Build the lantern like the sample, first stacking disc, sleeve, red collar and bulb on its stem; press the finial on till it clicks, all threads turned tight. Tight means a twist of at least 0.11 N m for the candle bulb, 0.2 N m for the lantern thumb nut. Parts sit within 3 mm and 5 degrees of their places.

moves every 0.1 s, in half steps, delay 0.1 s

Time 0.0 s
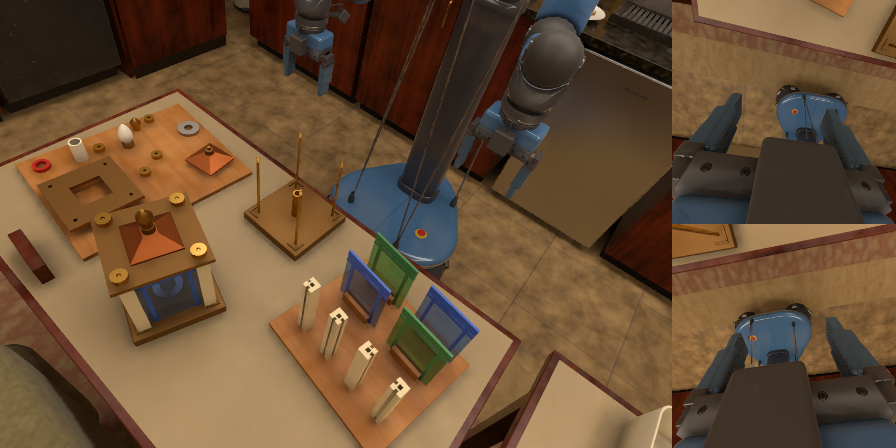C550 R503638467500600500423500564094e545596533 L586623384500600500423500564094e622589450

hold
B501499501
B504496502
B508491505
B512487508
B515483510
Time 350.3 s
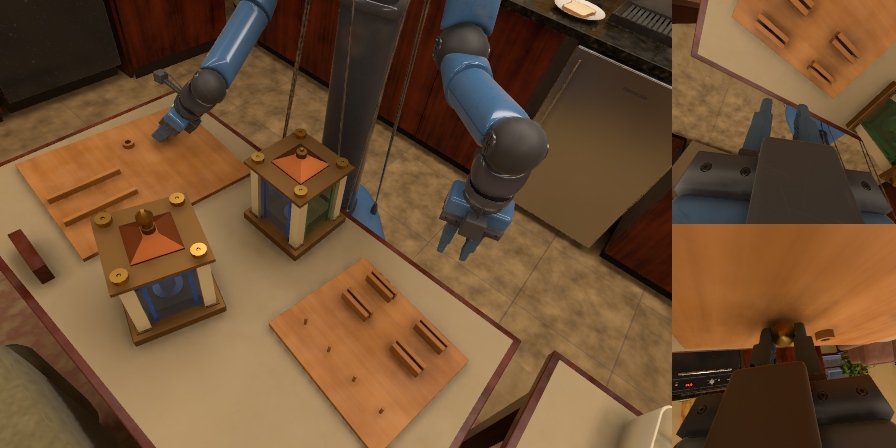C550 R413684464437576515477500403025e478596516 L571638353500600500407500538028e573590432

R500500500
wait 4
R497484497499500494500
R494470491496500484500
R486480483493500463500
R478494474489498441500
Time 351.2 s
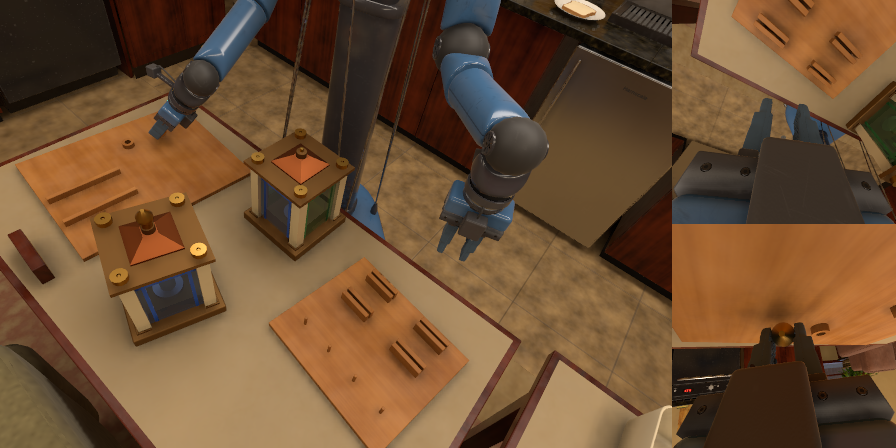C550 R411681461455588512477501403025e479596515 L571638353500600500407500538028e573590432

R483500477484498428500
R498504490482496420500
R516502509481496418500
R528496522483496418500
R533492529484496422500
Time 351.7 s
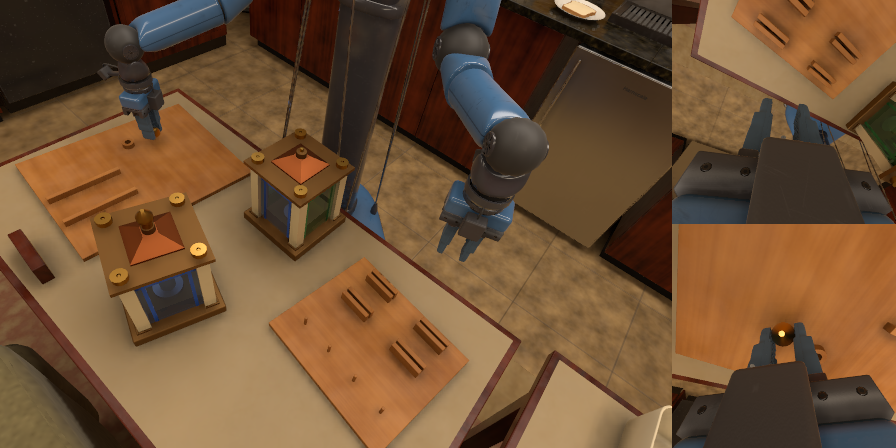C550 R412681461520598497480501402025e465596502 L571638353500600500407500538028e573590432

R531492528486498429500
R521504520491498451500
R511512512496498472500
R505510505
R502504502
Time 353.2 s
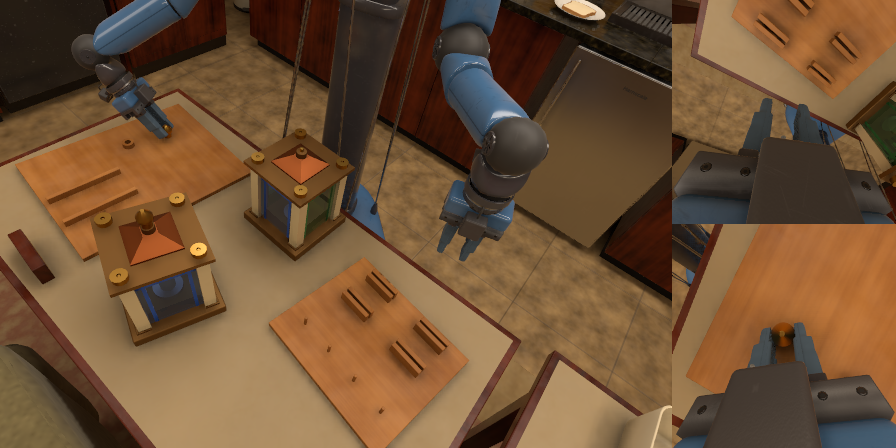C550 R417684465559580489481500402025e442590495 L571638353500600500407500538028e573590432

R500500500
hold
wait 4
R500500500500500500521
hold
hold
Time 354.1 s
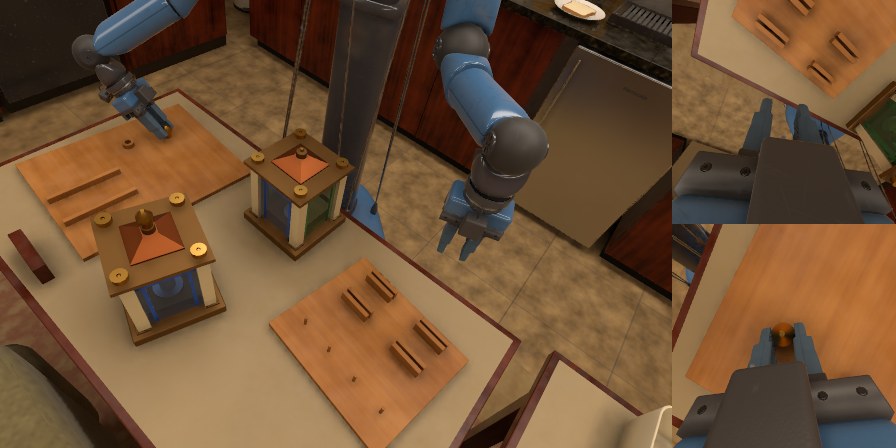C550 R417685465559580489481500402025e442590495 L571638353500600500407500538028e573590432

hold
R500498500
R500486502
R500472502
R502458500501500506500
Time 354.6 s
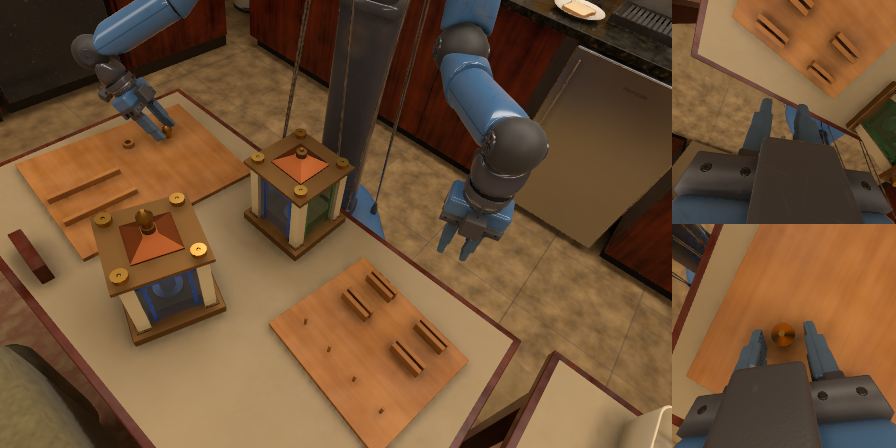C550 R417683466559580489481500402046e445591496 L571638353500600500407500538028e573590432

R504446499504498516500
R508460498505498532500
R512488499508498545500
R510504500508500543500
R506506499505500532500
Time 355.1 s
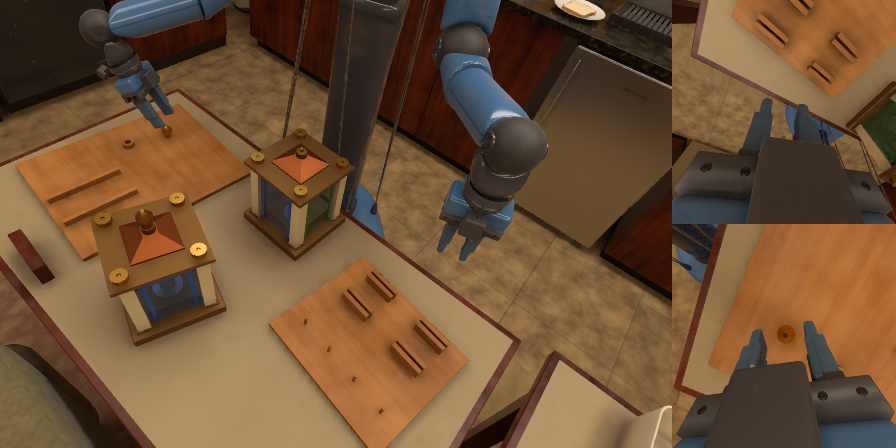C550 R419674465535593494483501402046e468596504 L571638353500600500407500538028e573590432

R502504500502500518500
R498502500
R498502500500500502500
hold
hold
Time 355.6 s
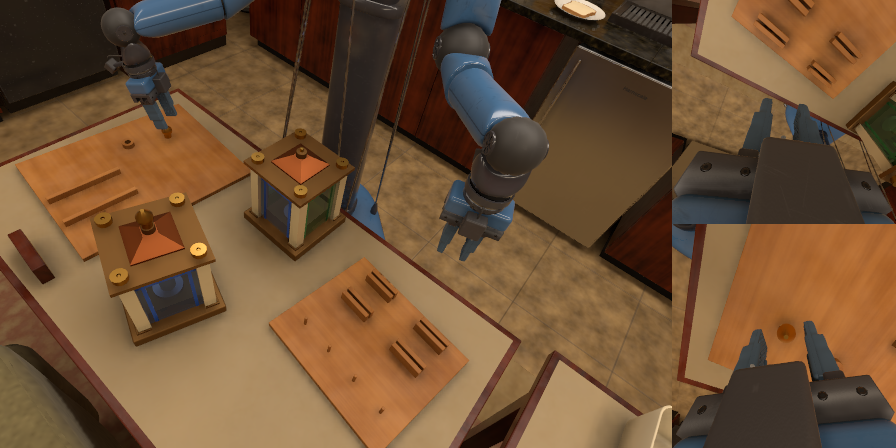C550 R419675465524597496482500402046e472596506 L570638353500600500407500538028e573590432

R502514500
R502534500
R500544500
R500542500
R500528500
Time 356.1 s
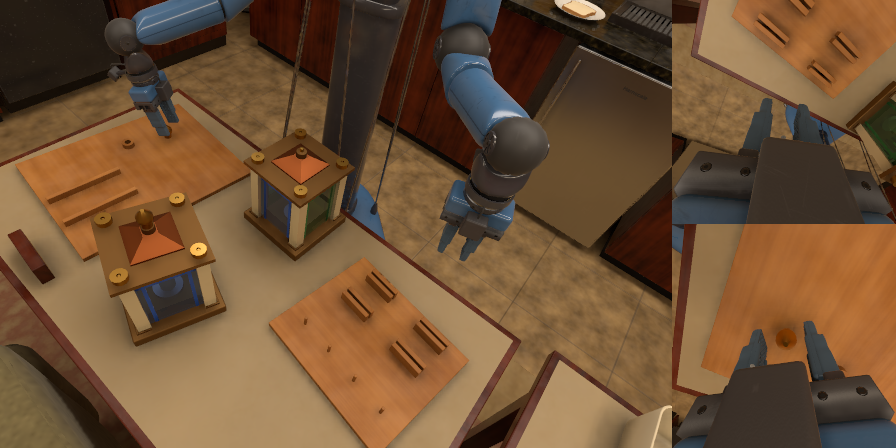C550 R419683465524597496483500402046e469596505 L571638353500600500407500538028e573590432

R500510500
hold
R500498502500498500460
R500500502500498500460
R500500500500500500460
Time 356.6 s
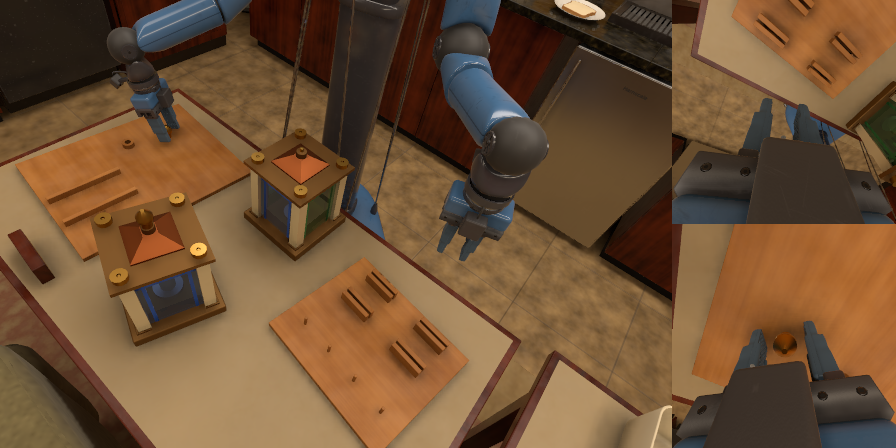C550 R419685465524597496483500401046e468596504 L571638353500600500407500538028e573590432

hold
hold
R500500500500500500470
hold
hold
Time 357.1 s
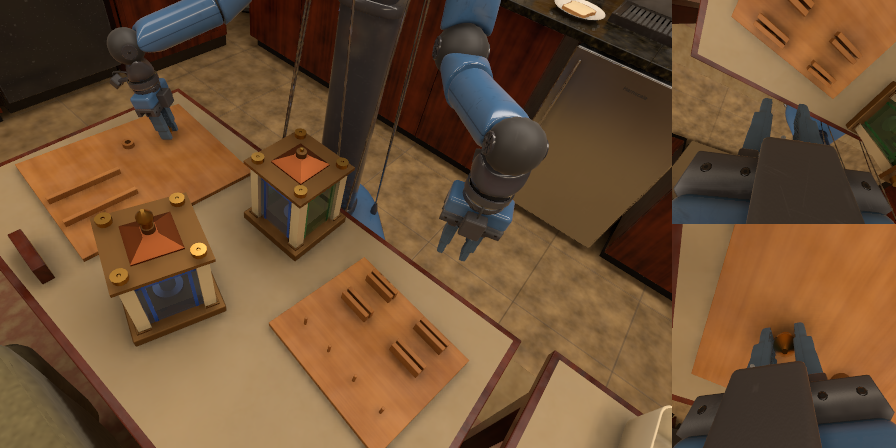C550 R419685465524597496483500401025e468596504 L571638353500600500407500538028e573590432

hold
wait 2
R502480500
R505458495
R516442480
R530434462
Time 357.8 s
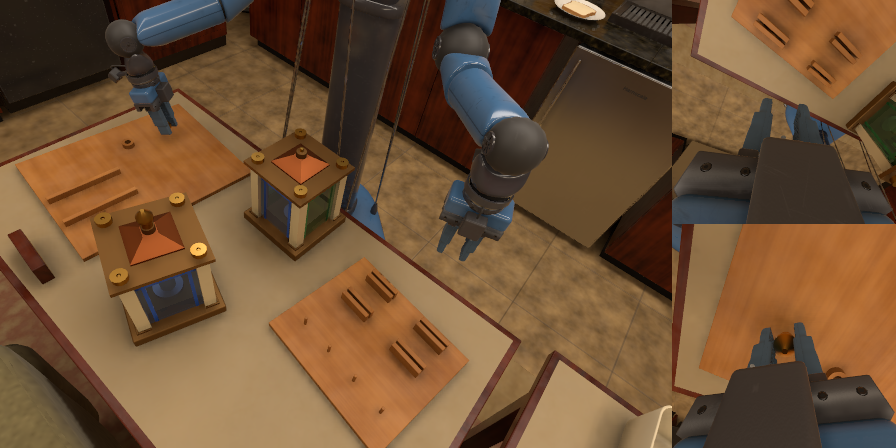C550 R420677463523597496483500401025e471596506 L571638353500600500407500538028e573590432

R548438442500502498500
R561448427
R566452421
R566454421
R566454421
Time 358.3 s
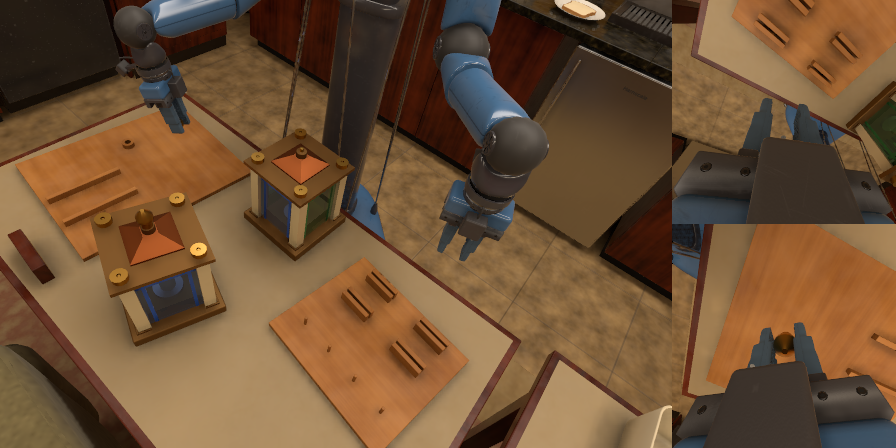C550 R436662444523597496482501402025e474596507 L571638353500600500407500538028e573590432

R569454425500502498500
R574452430
R579452433
R582452438500502500500
R585452442
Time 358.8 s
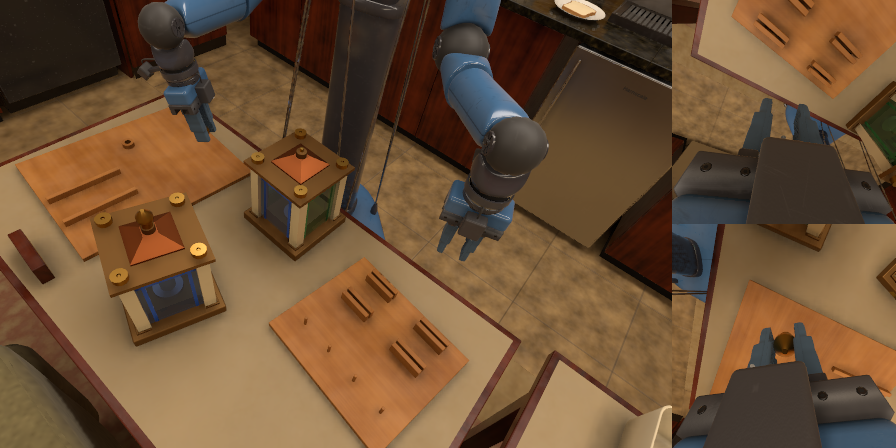C550 R459648424523597496481501402025e472596502 L571638353500600500407500538028e573590432

R588450447498502498500
R592452454
R595452460500502498500
R596452462
R598452463
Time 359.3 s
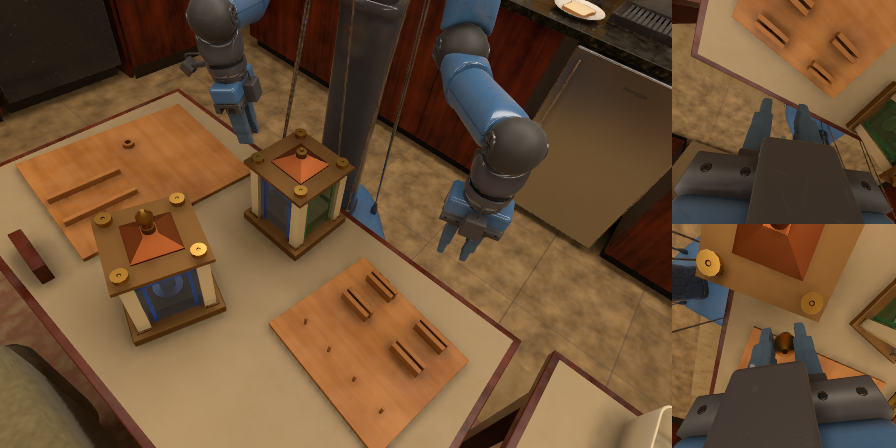C550 R482636413523597495480500402025e473595494 L571638353500600500407500538028e573590432

R597454466
R591458469
R580468472500502498500
R551494482
R525516492
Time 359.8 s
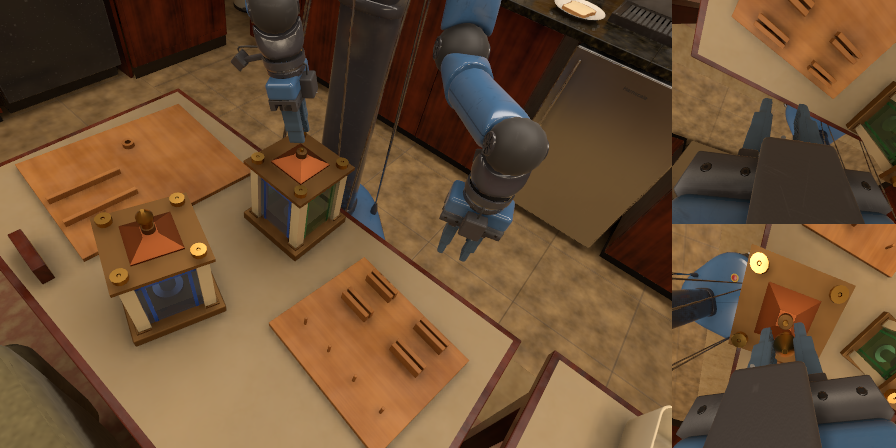C550 R504628406524597495479500402025e478593485 L571638353500600500407500538028e573590432

R506516499500500500500
R500506500
hold
hold
R500500500
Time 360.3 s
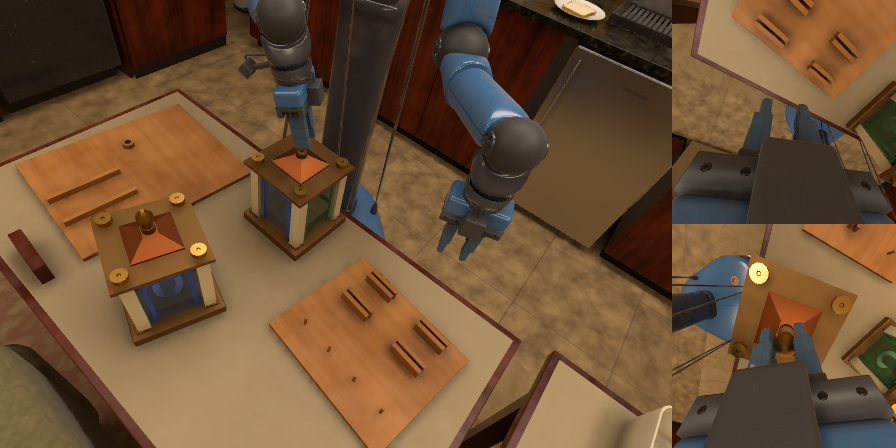C550 R505630406524597495479500402025e478593485 L571638353500600500407500538028e573590432

R500504500
R500508500
R500510500
R500510500
R500510500
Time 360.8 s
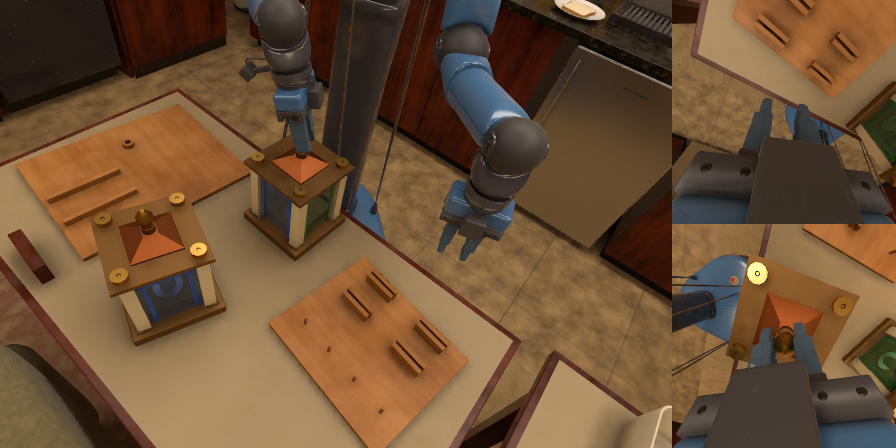C550 R505633405524597495479500402025e478594485 L571638353500600500407500538028e573590432

R500510500
R500510500
R500510500
R498514502
R498518500
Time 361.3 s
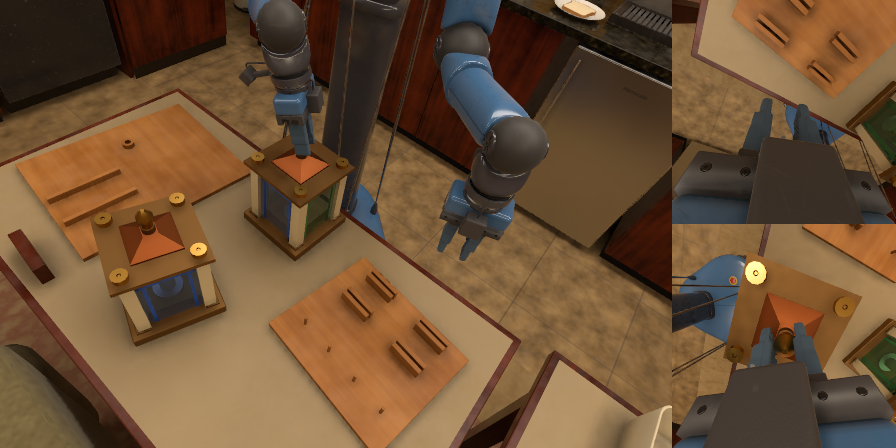C550 R505634405524597495479500402025e478594485 L571638353500600500407500538028e573590432

R498524500
R500500498500500500500
hold
R501500496500500500500
R500498500
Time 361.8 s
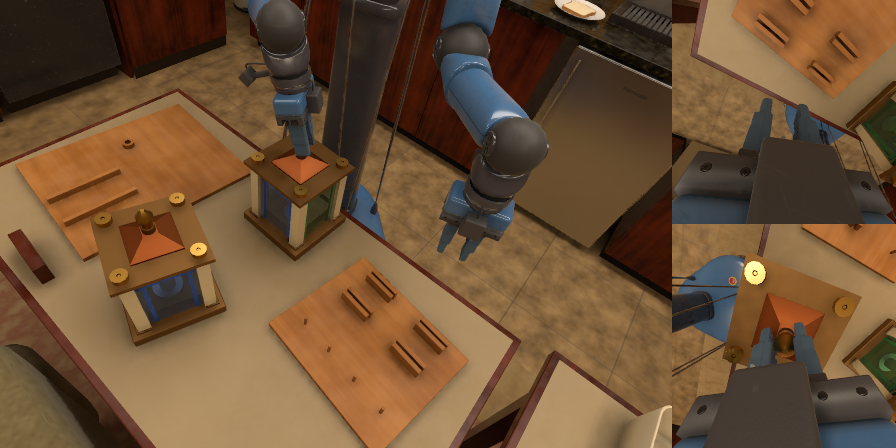C550 R505634405524597495479500402025e478594485 L571638353500600500407500538028e573590432

hold
hold
R500496500
R500492500
R500492500
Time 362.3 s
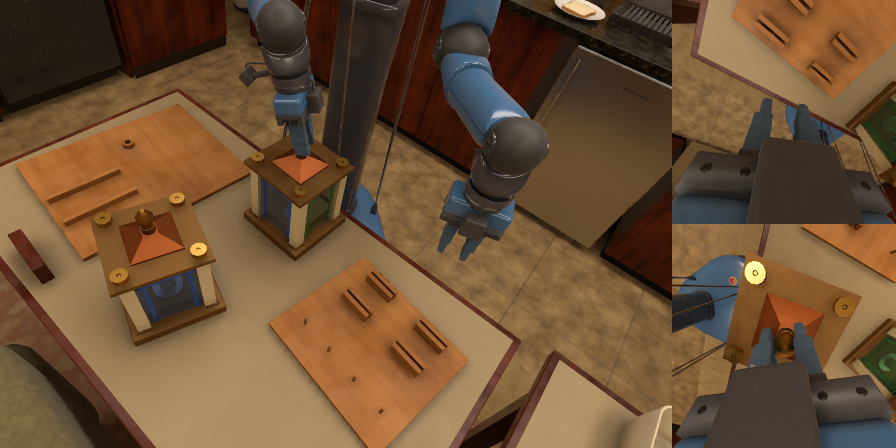C550 R505634405524597495479500402025e478594485 L571638353500600500407500538028e573590432

R500494500
R500494500
hold
hold
hold
R500504500
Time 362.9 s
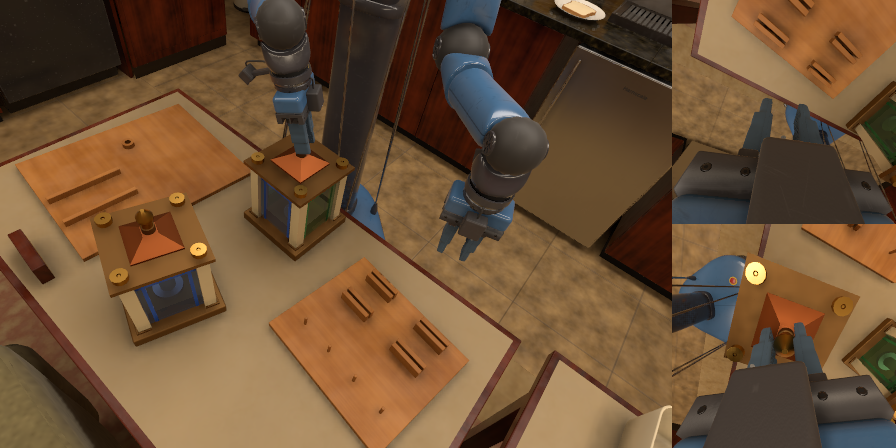C550 R505633405524597495479500402025e478594485 L571638353500600500407500538028e573590432

R500508500500500500521
hold
hold
R500500500
hold
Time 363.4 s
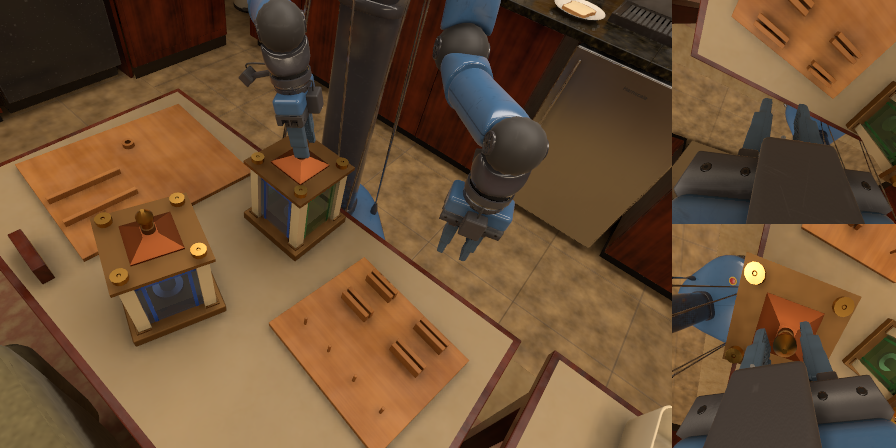C550 R505634405524597495479500402046e478594485 L571638353500600500407500538028e573590432

hold
R500498502
R500482502
R498464502
R497446505498500500500
R492434510496500499500
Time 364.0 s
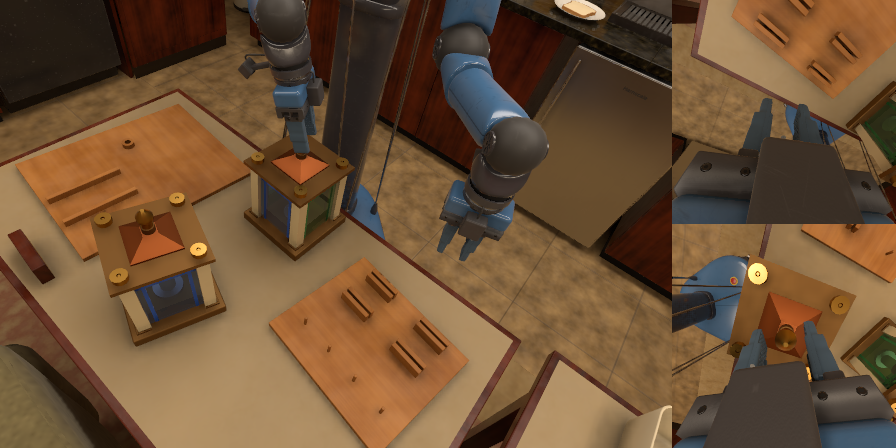C550 R505625406524597494479499402046e478593485 L571638353500600500407500538028e573590432

R478438530491500498500
R462452550487500497500
R452468566481500498500
R446480576479500497500
R449488571481500496500
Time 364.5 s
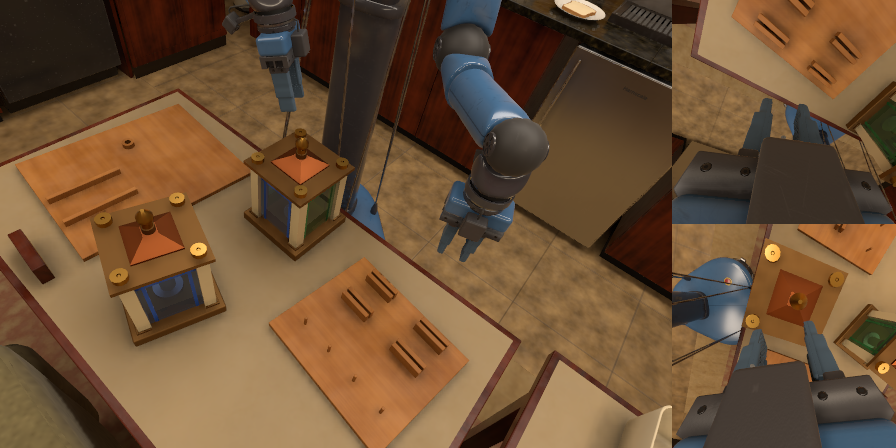C550 R494615419526594480478486403046e474596502 L571638353500600500407500538028e573590432

R456490559483500498500
R469494542487500499500
R482496527492500500500
R491498512
hold
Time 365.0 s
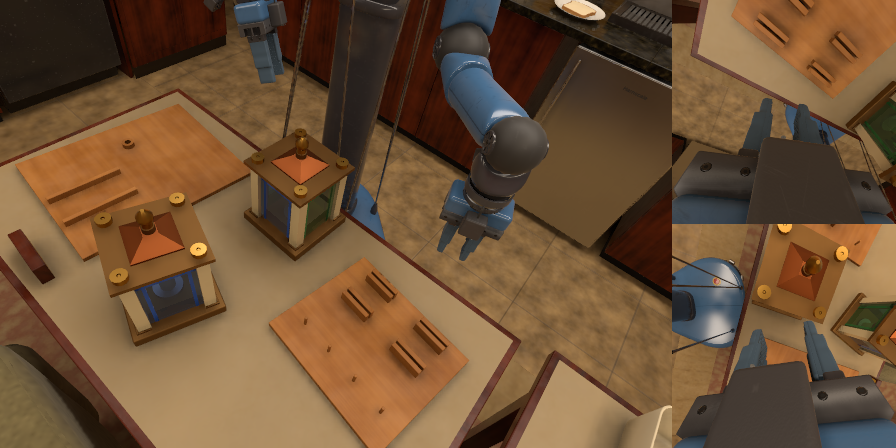C550 R487613430527591470478476406046e475596519 L571638353500600500407500538028e573590432

hold
hold
hold
hold
hold
